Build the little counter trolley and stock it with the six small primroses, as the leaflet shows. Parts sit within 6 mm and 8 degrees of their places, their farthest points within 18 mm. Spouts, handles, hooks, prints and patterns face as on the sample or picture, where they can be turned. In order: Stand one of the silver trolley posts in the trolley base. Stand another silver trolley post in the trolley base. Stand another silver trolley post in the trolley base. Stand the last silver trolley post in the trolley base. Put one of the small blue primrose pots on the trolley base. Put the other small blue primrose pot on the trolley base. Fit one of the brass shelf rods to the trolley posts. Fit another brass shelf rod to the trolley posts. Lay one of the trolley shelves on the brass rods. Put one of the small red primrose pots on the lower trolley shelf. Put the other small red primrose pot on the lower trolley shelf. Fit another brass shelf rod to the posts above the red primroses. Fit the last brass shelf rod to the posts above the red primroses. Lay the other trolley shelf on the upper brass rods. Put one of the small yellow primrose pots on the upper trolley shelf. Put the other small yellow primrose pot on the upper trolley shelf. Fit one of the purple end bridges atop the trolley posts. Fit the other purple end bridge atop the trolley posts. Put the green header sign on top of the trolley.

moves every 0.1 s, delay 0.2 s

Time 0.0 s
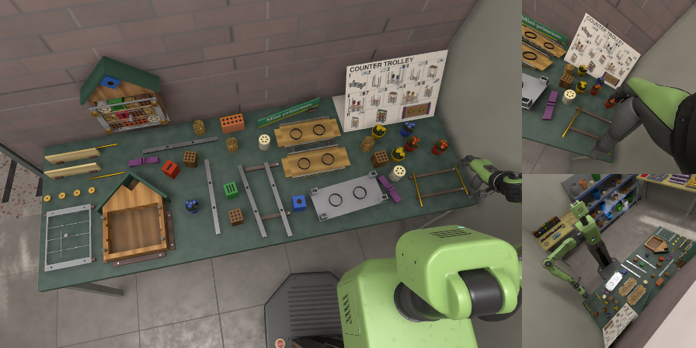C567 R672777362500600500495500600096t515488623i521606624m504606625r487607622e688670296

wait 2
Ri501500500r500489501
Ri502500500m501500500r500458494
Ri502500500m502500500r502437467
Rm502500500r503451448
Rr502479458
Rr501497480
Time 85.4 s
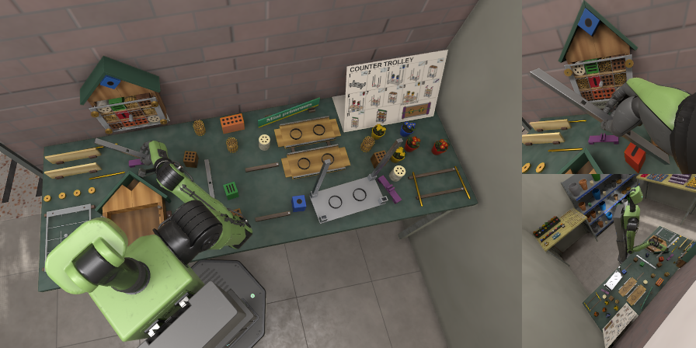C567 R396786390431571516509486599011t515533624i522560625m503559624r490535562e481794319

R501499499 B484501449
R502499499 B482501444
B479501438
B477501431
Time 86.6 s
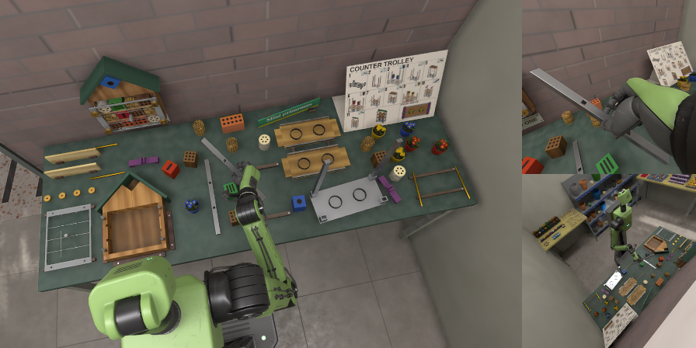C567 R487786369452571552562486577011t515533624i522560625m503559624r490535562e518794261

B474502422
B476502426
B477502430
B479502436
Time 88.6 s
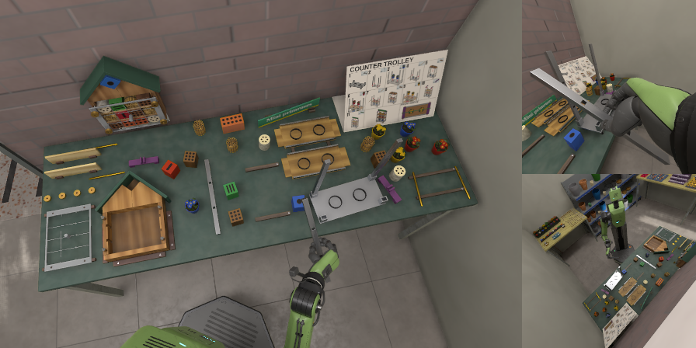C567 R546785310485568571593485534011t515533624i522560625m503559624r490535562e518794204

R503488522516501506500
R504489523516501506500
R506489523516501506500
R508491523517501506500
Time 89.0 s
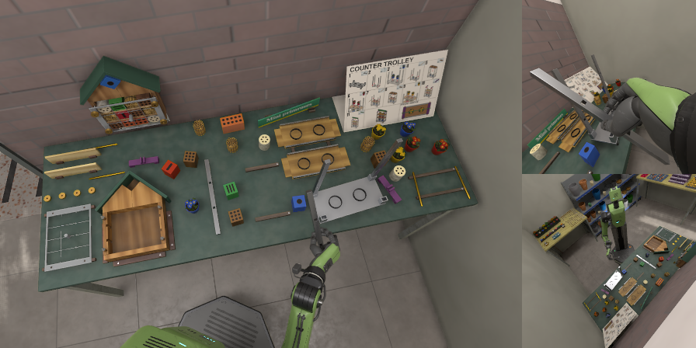C567 R547781318482553583594485530011t515533624i522560625m503559624r490535562e516794207

R510494522517500507500
R511497522516500507500
R513499521516500507500
R514503520515499507500
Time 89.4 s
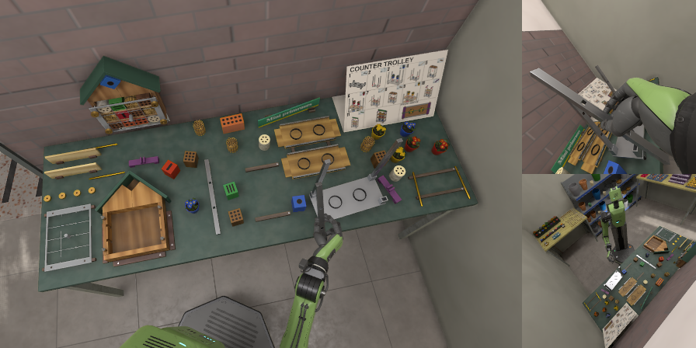C567 R550776328479530593596486526011t515533624i522560625m503559624r490535562e516795212

R515506517514499507500
R514508513511499506500
R513508509508499505500
R509507506506499503500
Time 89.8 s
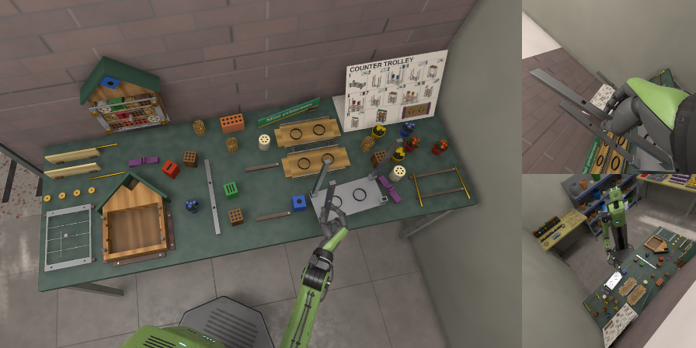C567 R556777337476503597597491524011t515533624i522560625m503559624r490535562e518794219

R506505504503500502500
R503502502501500501500
hold
hold
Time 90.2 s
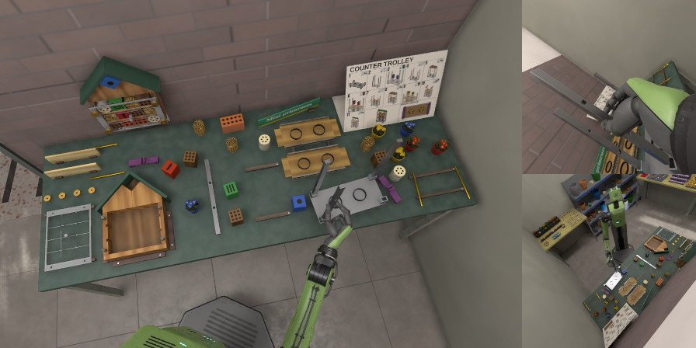C567 R560779339476495597597493524011t515533624i522560625m503559624r490535562e519794221

hold
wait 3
R499502501
R499505501
R500507502
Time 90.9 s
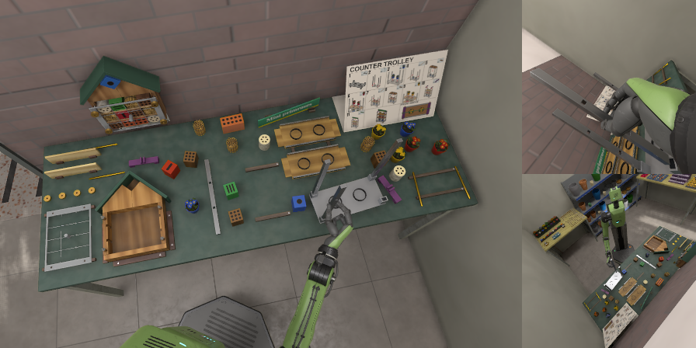C567 R560779339476495597597493524011t515533624i522560625m503559624r490535562e519794221

R500508502501500500500
R500508502
R500507501
R500505500
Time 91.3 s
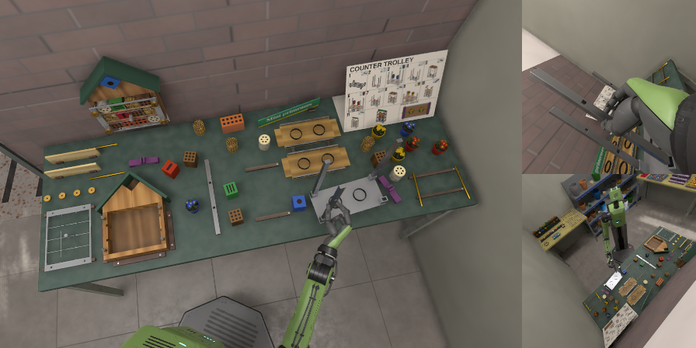C567 R560783340476494597597493524011t515533624i522560625m503559624r490535562e518794222

R500504500
R500504500
R500504500
R500505500
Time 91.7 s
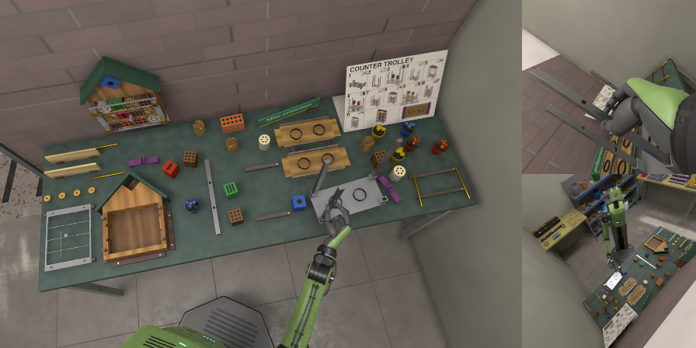C567 R560785341476494597597493524011t515533624i522560625m503559624r490535562e518794222

R500507500
R500510500
R500513500499500500500
R500515500
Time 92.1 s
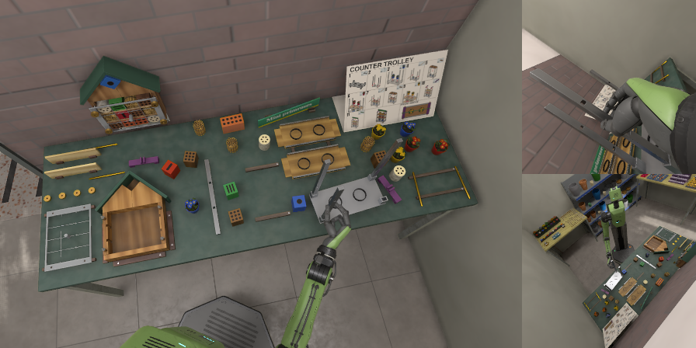C567 R560786340475494597597493524011t516533624i522560625m503559624r490535562e518794223

R500517500
R500517501
R500517501
R500516500
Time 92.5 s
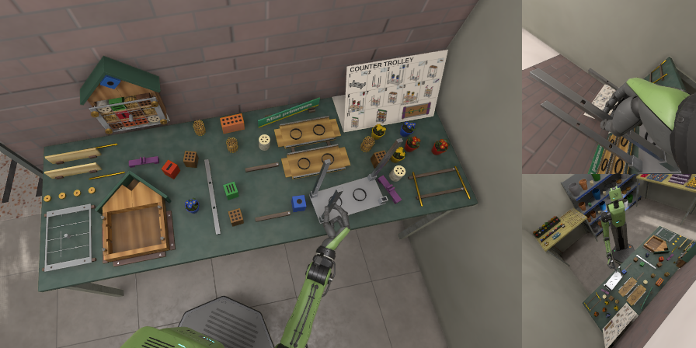C567 R560790340475493597597492524011t516533624i522560625m503559624r490535562e517794223

R500514500
R501510500
hold
hold
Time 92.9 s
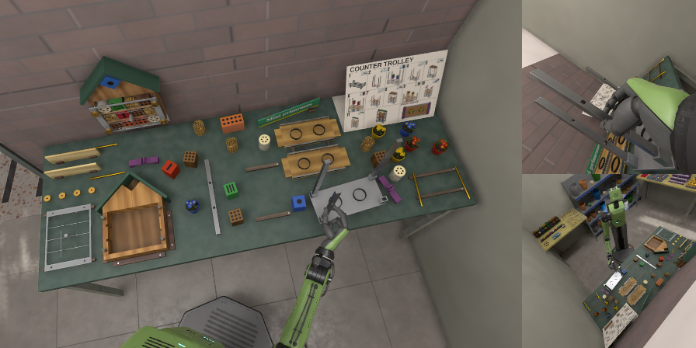C567 R560794341475493597597492524011t516533624i522560625m503559624r490535562e517794224

hold
R500504500
R500500500
R501500500
hold
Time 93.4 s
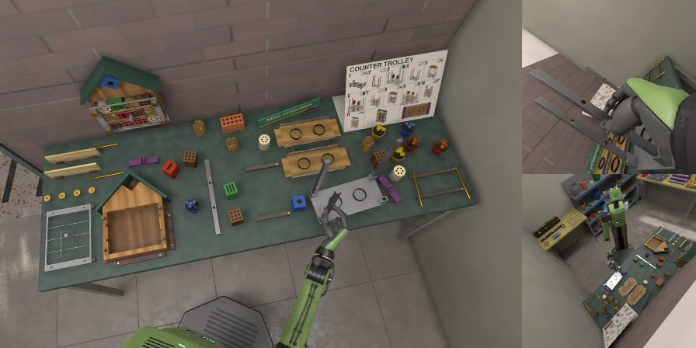C567 R560793341476494597597493524011t516533624i522560625m503559624r490535562e517794223

hold
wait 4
Rt496496499i500508500m500508499
Rt494481499i499508500
Ri499508499m501508498
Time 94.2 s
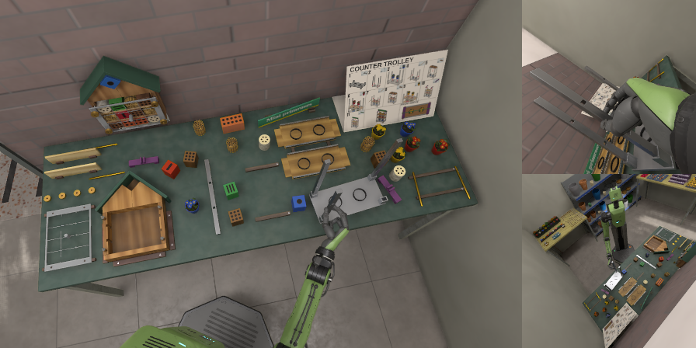C567 R560793341476494597597493524013t516533624i522562625m503560624r490535562e517794223

Rt497484499i500509499m500510500
Rt499500500i500506500m500506501
Rt500506501i500503501m500503502
Rt501507501m500499502
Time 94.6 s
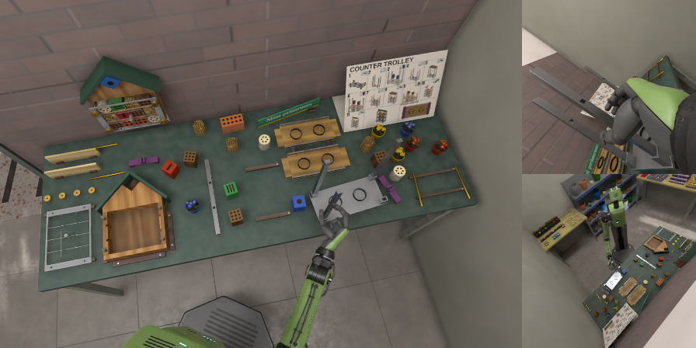C567 R560794341476495597597493524041t510515623i522572624m504571623r490535562e517794223

Rt501505501
hold
hold
hold
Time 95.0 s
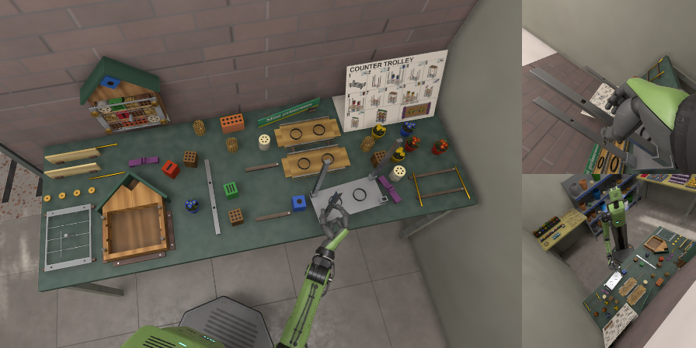C567 R560794341476495597597493524034t511523624i521573625m504571625r490535562e517794223

hold
R501500495
R503499489
R506500482500499500500
R509500479500499500500
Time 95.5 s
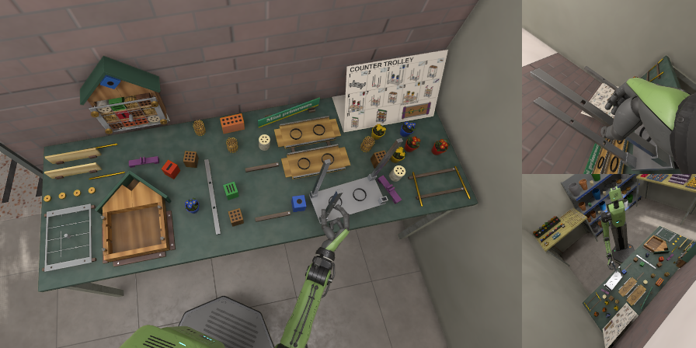C567 R560793338475495597597493524034t511523624i521573625m504571625r490535562e518794221

R518496483497500499500
R527491492494502497500
R534485505490505496500
R538480515488507496500
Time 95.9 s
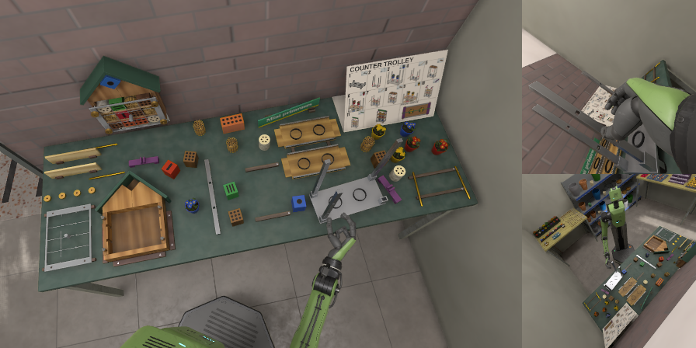C567 R568792331475499597597492525034t511523624i521573625m504571625r490535562e525792214

R541476517487509495500
R541476514486509495500
R541475510486510496500
R540474506487510496500
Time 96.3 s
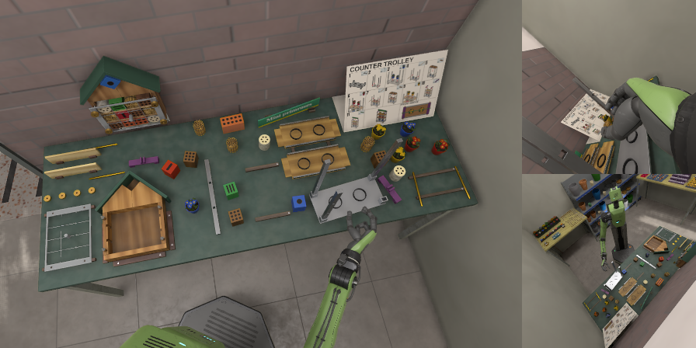C567 R585784337487519597598490515034t511523624i521573625m504571625r490535562e536787221

R540473501486510496500
R539474497486511497500
R538473492486511498500
R536474488486512499500
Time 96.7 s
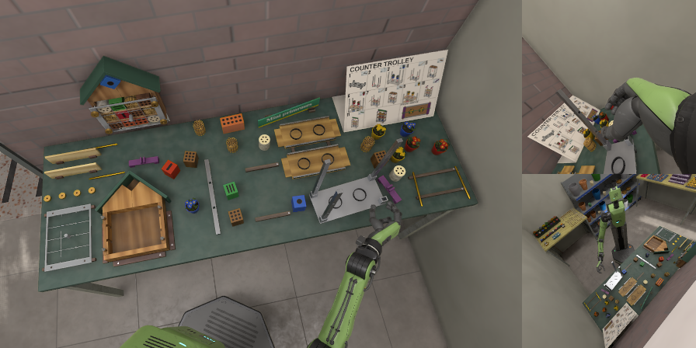C567 R602773337503539592599487502034t511523624i521573625m504571625r490535562e546780228

R534473484486512500500
R532474480486512500500
R530474476486511500500
R527475473487511501500
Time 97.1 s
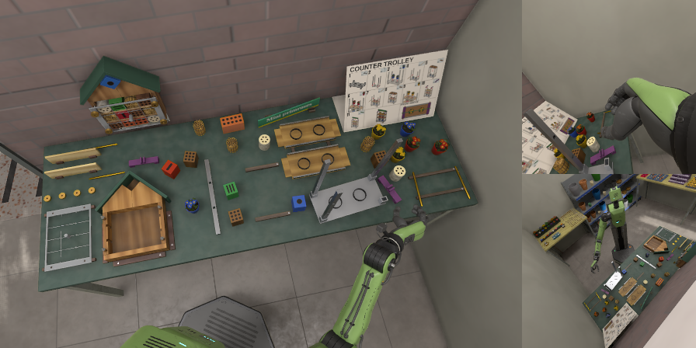C567 R617763330518557580598486488034t511523624i521573625m504571625r490535562e555771233

R525475469487512502500
R523476466487512503500
R520477464487512504500
R517478462487512505500
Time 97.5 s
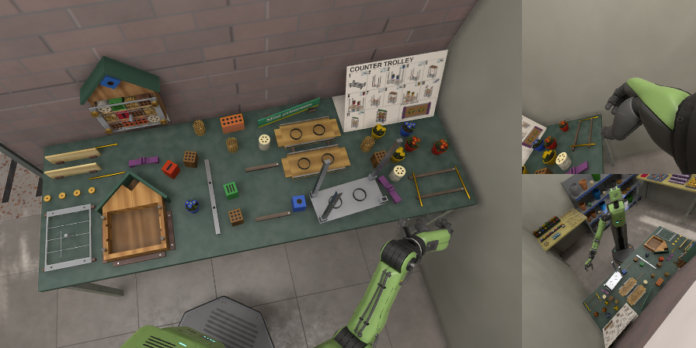C567 R628753317528572564596485475034t511523624i521573625m504571625r490535562e562762235

R513479460487511506500
R510480458488511506500
R508481458489511507500
R505483459490510507500
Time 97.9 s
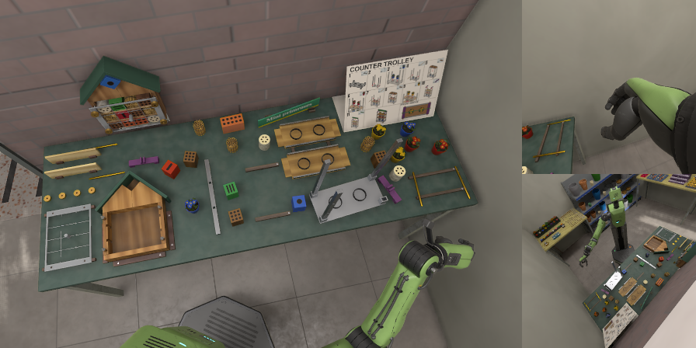C567 R634745299530584545591488461034t511523624i521573625m504571625r490535562e568753235

R502486464491508506500
R500489471493507506500
R500493480495505504500
R500495488497503502500
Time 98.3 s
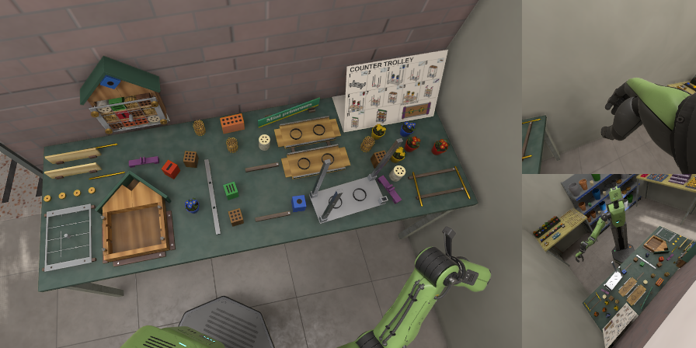C567 R635739284526592530587491451034t511523624i521573625m504571625r490535562e572746233

R499498495
hold
hold
hold
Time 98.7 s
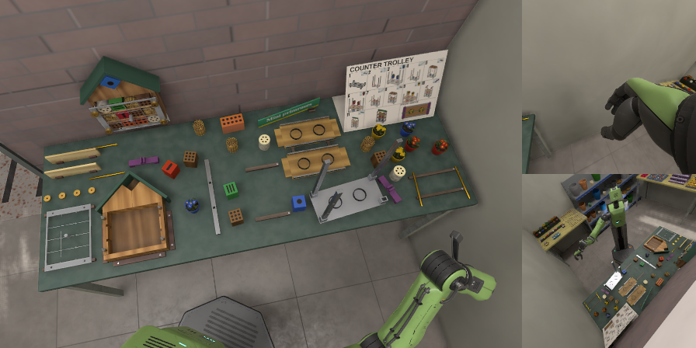C567 R635737280525593527586491449034t511523624i521573625m504571625r490535562e573744232

R500500500 B500500502
B499500506
B499500513
B498500521
R499500501 B497500529
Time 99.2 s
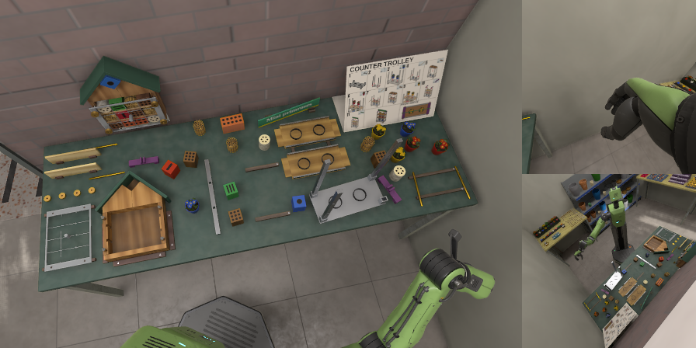C567 R634737283525593528587491451034t511523624i521573625m504571625r490535562e573744233

R499500502 B496500536
B496500542
B496500548
R499500501 B495500554
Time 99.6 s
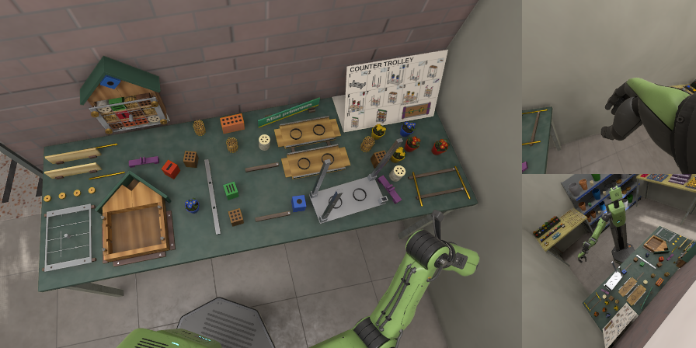C567 R625738300522593530591492460034t511523624i521573625m504571625r490535562e570744245

B494500559
R499500500500500500500 B494500564
R499499500 B493500568
B493499573
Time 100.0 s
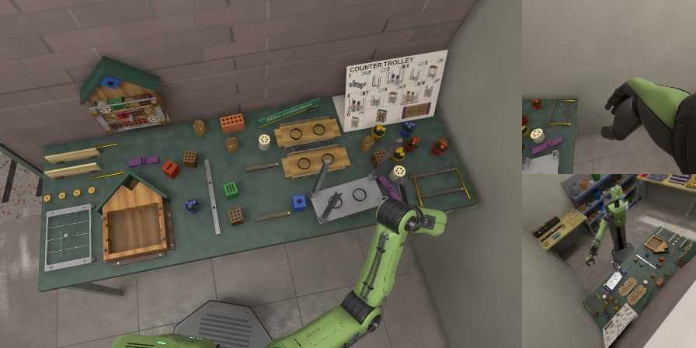C567 R607738327516593534597492476034t511523624i521573625m504571625r490535562e562745262

B493499577
B492499580
B492499581
B492499584
